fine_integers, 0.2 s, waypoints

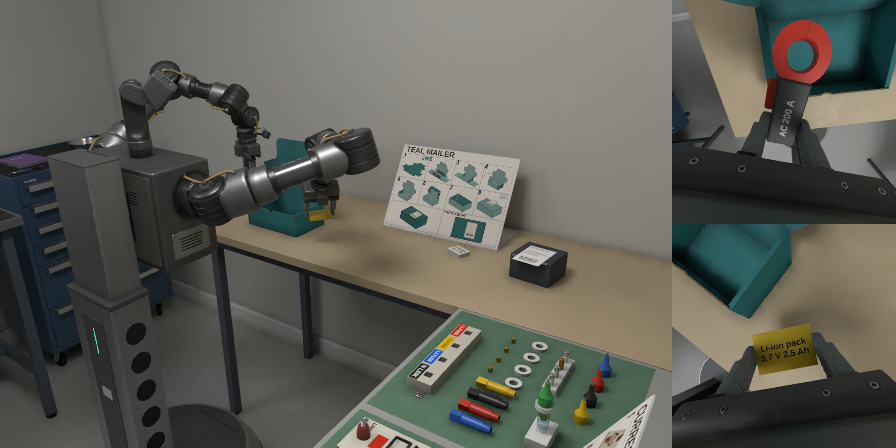R 526 -213 964, 29 34 -89, 76 -65 0, 71. L 523 97 1039, 0 0 -100, -33 -94 0, 36. Base. Camera -800 -1356 1607, 72 59 -37, 62 -78 -3
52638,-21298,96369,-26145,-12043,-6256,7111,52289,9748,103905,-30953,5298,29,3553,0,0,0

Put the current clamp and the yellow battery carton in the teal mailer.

52671,-21335,96351,-26136,-12062,-6240,6138,53339,8573,102788,-29953,9423,29,0,-2,0,0
